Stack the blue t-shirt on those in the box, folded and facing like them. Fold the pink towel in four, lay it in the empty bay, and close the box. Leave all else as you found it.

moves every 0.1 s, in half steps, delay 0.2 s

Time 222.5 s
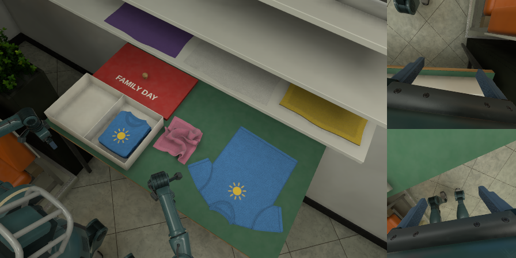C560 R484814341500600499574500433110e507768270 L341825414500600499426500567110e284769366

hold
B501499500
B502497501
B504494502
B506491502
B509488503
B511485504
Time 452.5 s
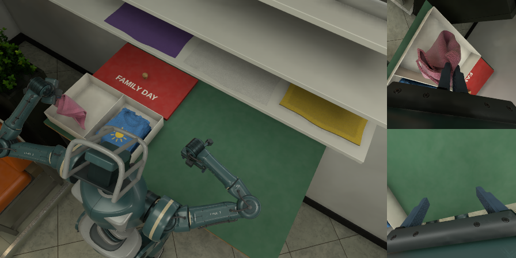C560 R519815381503600508580503440100e568771321 L356794459496590543515458589007e319785386

L514534514486520503500e503494517
L517538520486520503500e507494527
L518540522486518503500
L517540520484516504500
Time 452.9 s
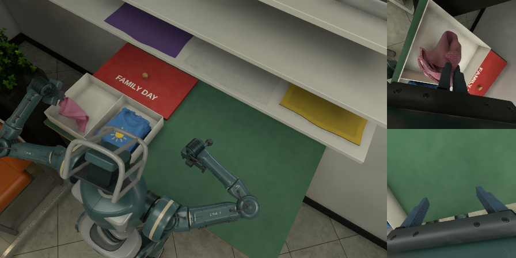C560 R519815381503600508580503440100e568771321 L359800460502593537528464589007e319785387

L515542521483516505500
L514542523483514505500
L514540523483514505500
L515534527483512505500
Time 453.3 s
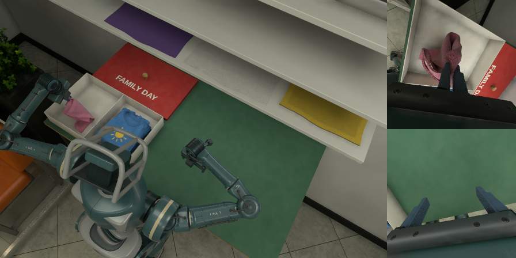C560 R519815381503600508580503440100e568771321 L362809465504597525540475588007e321783394

L516530531486510505500
L516526534487508507500
L516524534489506505500
L518526536487506504500
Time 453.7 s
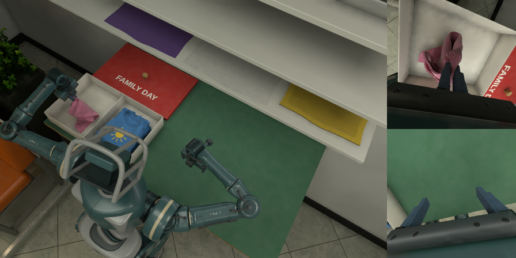C560 R519815381503600508580503440100e568771321 L365817471502599513548488587007e324782404

L516528537489504503500
L516530537490502504500
L515528536490500504500
L514528534491500503500
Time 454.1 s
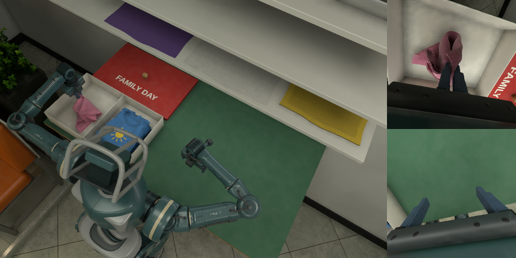C560 R519815381503600508580503440100e568771321 L369823479499600504552497585007e330782415

L512530533491500503500
L512534533491500503500
L511536531491500503500
L509538530494500503500
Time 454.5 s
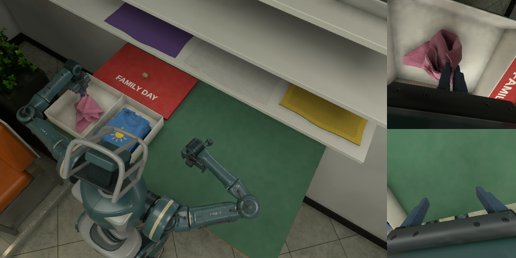C560 R519815381503600508580503440100e568771321 L372829486497600497552504585007e337784423

L511540528497500503500
L509542524497500503500
L508542523
L507538519499500501500
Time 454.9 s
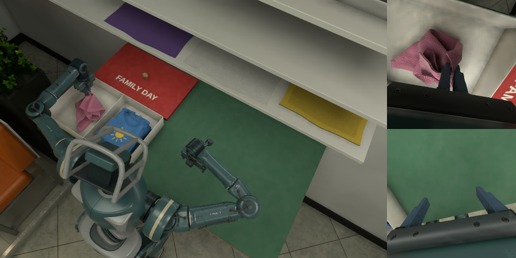C560 R519815381503600508580503440100e568771321 L374837493496600493552509585007e343786430

L505534514499500501500
L503524509499500501500
L503516506
L501508504
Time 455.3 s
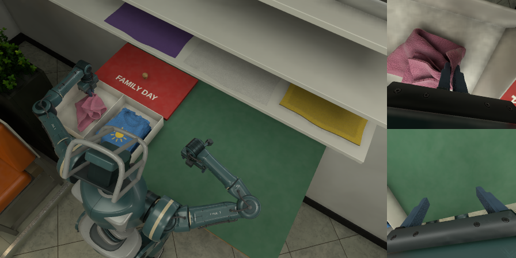C560 R519815381503600508580503440100e568771321 L376846497495599491552510585007e348789434

hold
hold
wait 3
L500500500499500501506
hold
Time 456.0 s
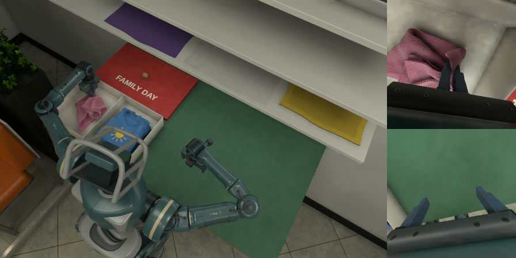C560 R519815381503600508580503440100e568771321 L376848498494599491552511585007e349789435

L503502503500500500512
L503502506501500499500e503494503
L505502511503500497506
L508500520506500497500
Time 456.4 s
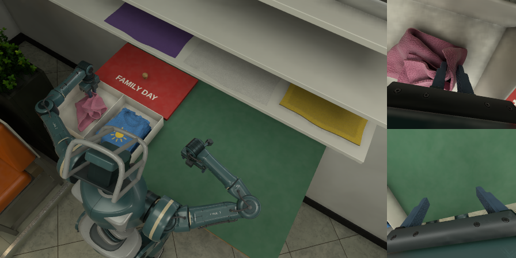C560 R519815381503600508580503440100e568771321 L376848498494599491552511585022e350789435

L512496527507500496500
L512488533509500495500
L511478528509500495500
L504466516506500497500
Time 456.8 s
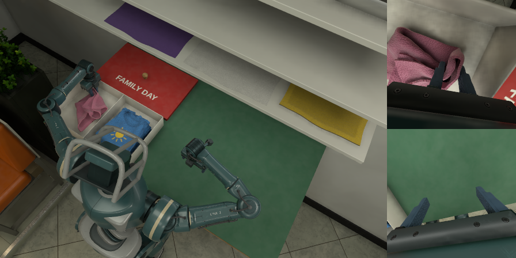C560 R519815381503600508580503440100e568770321 L378847503497600495552506585028e351789436

L499460504504500499497
L497458500503500500496
L494460497501500499500
L494462494501500499500
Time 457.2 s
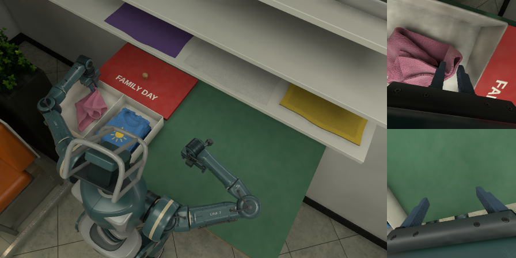C560 R519815381503600508580503440100e568770321 L379840506499600499552501585024e352787437

L492464491503500497500
L486468486506500497500
L479474481506500497500
L476478478503500497500
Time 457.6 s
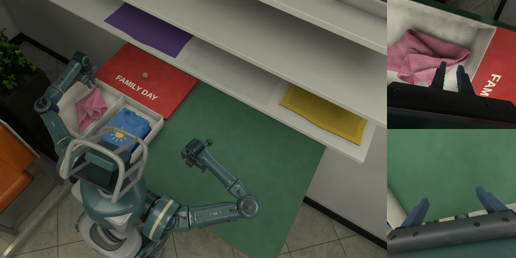C560 R519815381503600508580503440100e568770321 L377832505500600501552499585024e350785436

L478484477503500497497
L481488477503500497500
L485492481
L489496488501500499500
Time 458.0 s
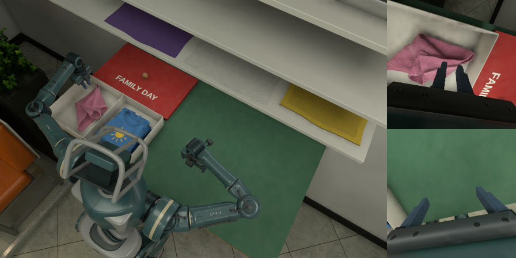C560 R519815381503600508580503440100e568770321 L373828500502600504552495585021e343784430

L493498493
hold
hold
hold
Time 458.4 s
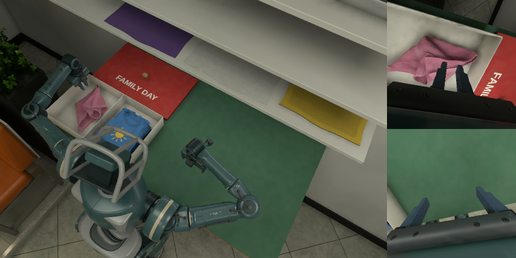C560 R519815381503600508580503440100e568770321 L370827497503600505552494585021e340784427

L500502492500500500504
L499502482500500500512
L498504469
L499508462500500500508
L501512458
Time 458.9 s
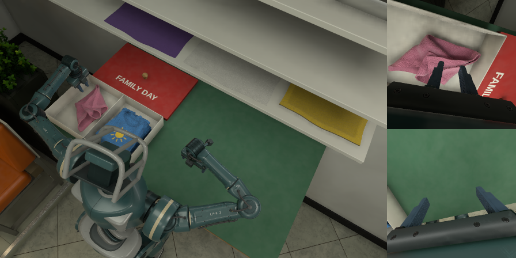C560 R519815381503600508580503440100e568770321 L370827495503600505552494585033e338784425

L502516459500500500506
L504518460
L502520462499500499504
L504524463497500500500
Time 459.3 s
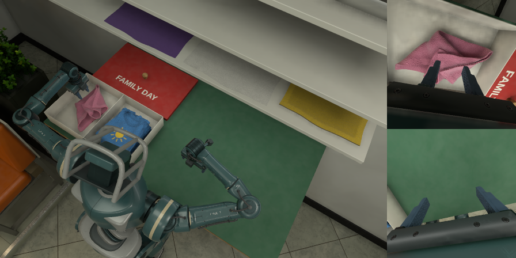C560 R519815381503600508580503440100e568770321 L371830486503600506552493585047e333783419

L503528466499500501503
L503530472499500501500
L505534476
L503540486
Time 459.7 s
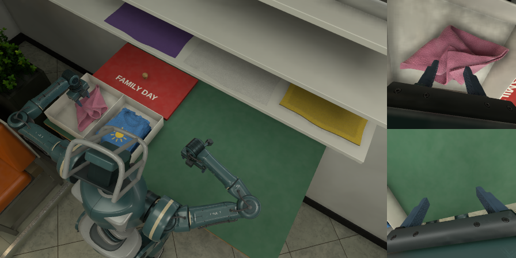C560 R519815381503600508580503440100e568770321 L371835478502600505552494585054e329782413

L500542494
L500538500
L500532500
L500522500
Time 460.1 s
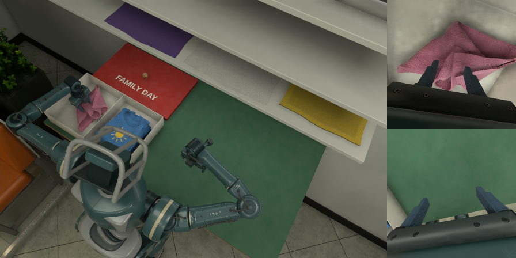C560 R519815381503600508580503440100e568770321 L372844476502600504552495586054e328782412

L500516500
hold
hold
hold
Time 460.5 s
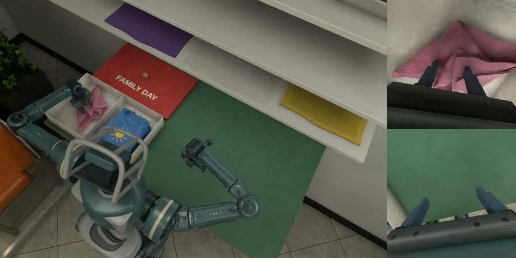C560 R519815381503600508580503440100e568770321 L372848476502600505552495586054e329782412

hold
L500500500499500501493
L500500503
L501500504500500500487
L501500504
L503500503500500500490
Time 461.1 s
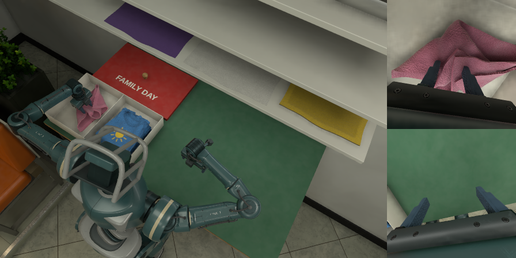C560 R519815381503600508580503440100e568770321 L372848476502600504552496586047e329782413

L504502504500500500490
L503502506500500500492
L503500506
L503500503500500500492
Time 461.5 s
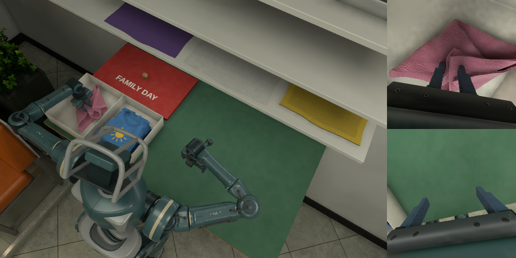C560 R519815381503600508580503440100e568770321 L373848477502600504552495585028e329783414

L504500504
L503502506500500500495
L503500506
L503500503500500500495
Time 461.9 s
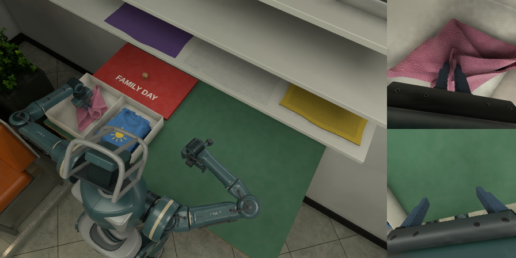C560 R519815381503600508580503440100e568770321 L373848478502600504552495585014e330783414

L504500504
L503502506
hold
hold
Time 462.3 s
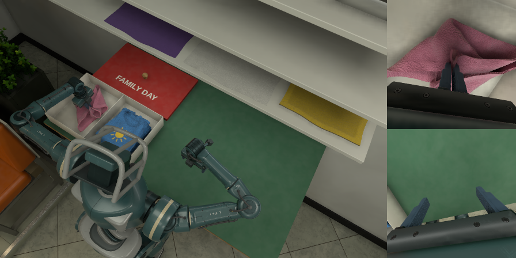C560 R519815381503600508580503440100e568770321 L374848479502600504552495585005e331783415

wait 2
L503494500500502500500
L506486500500506500500
L510476502500508500500
L513470502499512499500
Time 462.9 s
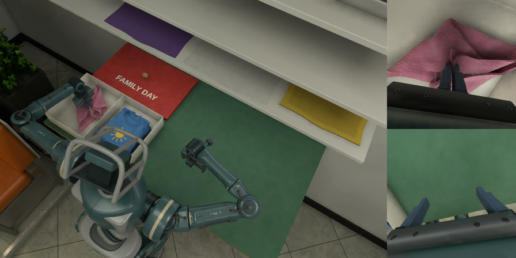C560 R519815381503600508580503440100e568770321 L374848479502600504552495585005e331783416

L516470502497520500500
L517472503497526503500
L520474506499528504500
L523476506497530503500
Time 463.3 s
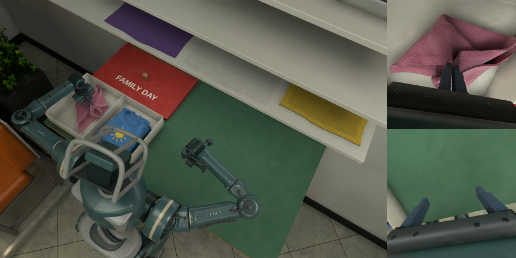C560 R519815381503600508580503440100e568770321 L377842480503600503560496580005e332783417

L525478506497532503500
L527482508497532503500
L527488508497534503500
L527494508497536503500
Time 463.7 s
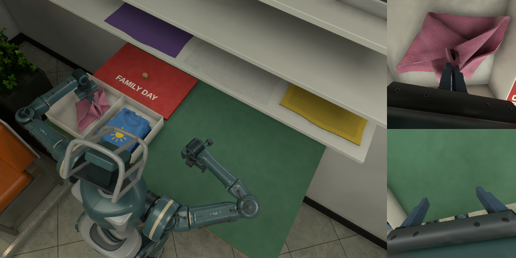C560 R519815381503600508580503440100e568770321 L381837481501600501576499565005e335784421

Re500502500 L527498508499536504500e519498520
L525500509500534503500
L527502508500534503500
L525506506500534503500
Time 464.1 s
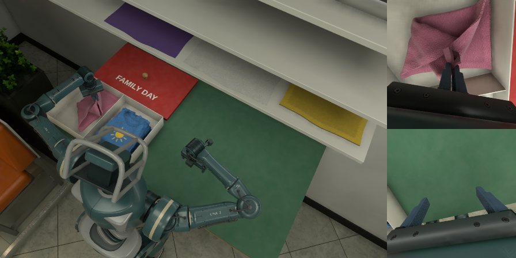C560 R519815381503600508580503440100e568771321 L387835482498600499590502543005e339785426

L525506509500534503500
L525508509500534503500
L522512509499530504500
L518512507499526501500
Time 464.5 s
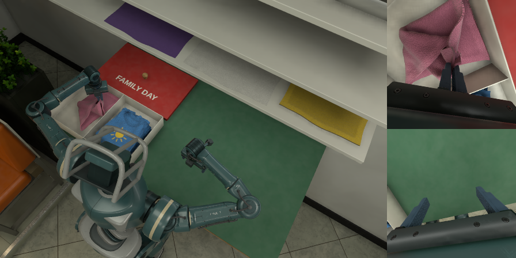C560 R519815381503600508580503440100e568771321 L393836484496600500598504519005e343785430

L514508506499518501500
L510506504500512500500
hold
L500502500500502500500
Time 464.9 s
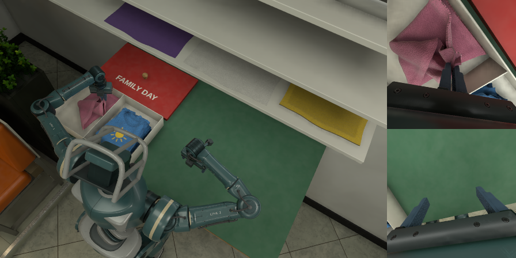C560 R519815381503600508580503440100e568771321 L397838486494600499600506500005e347786433

L500500500
hold
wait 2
L506504500500506500500
L508508500501514501500
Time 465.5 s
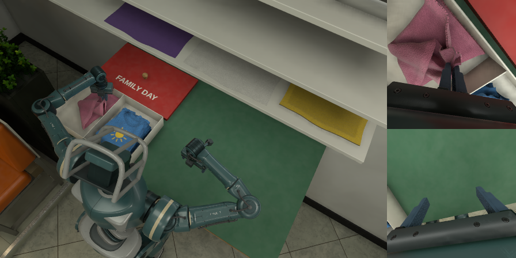C560 R519815381503600508580503440100e568771321 L397839486494600499600506498005e348786434

L513514502500522503500
L517518503500526503500
L517522503499528501500
L516524502500528500500
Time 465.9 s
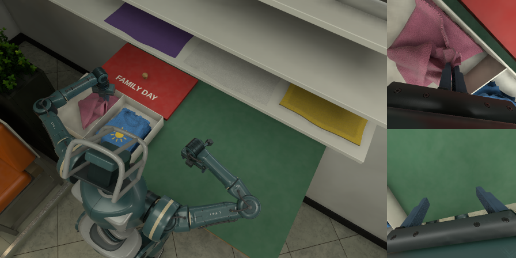C560 R519815381503600508580503440100e568771321 L399841487493600500599507486005e349787434

L513524502501526501500
L513524502501526501500
L511522500501522501500e508500506
L508518500501516501500e507500504
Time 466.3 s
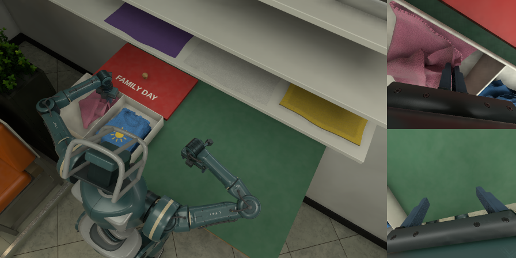C560 R519815381503600508580503440100e568771321 L402846487492600502594508467005e351788436

L506514500501512501500e501498501
L503512500500508500509
L501504501500504500500
L500500500500502500510
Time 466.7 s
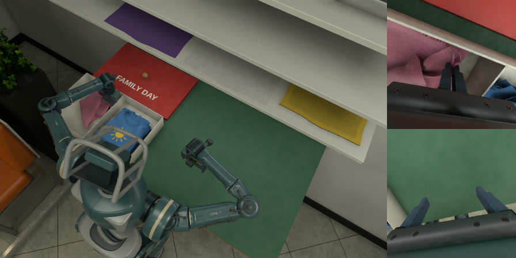C560 R519815381503600508580503440100e568771321 L404850487492600503590509457005e352789437

L500500500500500500505
L500502500500500500503
L503502500
L507500499499500499509
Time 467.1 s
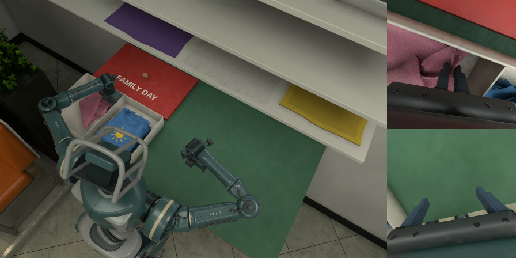C560 R519815381503600508580503440100e568771321 L404850487492600503589509456011e352789437

L513496496497498494500
L518490496496500490500
L514480497495500489500
L508472500496500493500
